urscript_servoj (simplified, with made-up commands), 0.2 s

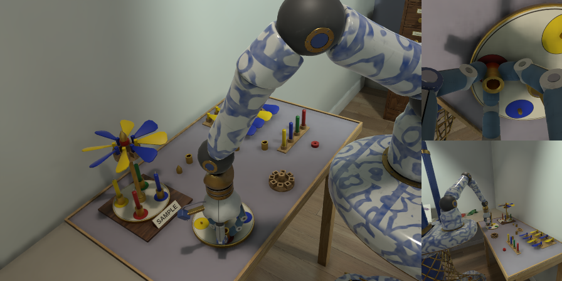R joints -64 50 -19 110 29 25 78, 353 315 25, 4 -3 -100, 59 -80 4, 14, tips 0 -14 144, 12 9 144, -13 7 144. Torso joints 561. Base. Camera -123 721 761, 62 -52 -59, -69 -71 -10
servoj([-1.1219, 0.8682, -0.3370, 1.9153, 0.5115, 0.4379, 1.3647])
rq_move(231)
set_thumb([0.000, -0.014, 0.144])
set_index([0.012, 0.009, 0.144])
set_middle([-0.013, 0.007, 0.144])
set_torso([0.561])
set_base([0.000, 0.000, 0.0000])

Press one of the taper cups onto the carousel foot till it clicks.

servoj([-1.1279, 0.8737, -0.3417, 1.9150, 0.5091, 0.4402, 1.3699])
rq_move(255)
set_thumb([0.000, 0.004, 0.135])
set_index([-0.010, -0.005, 0.128])
set_middle([0.010, -0.007, 0.129])
set_torso([0.559])
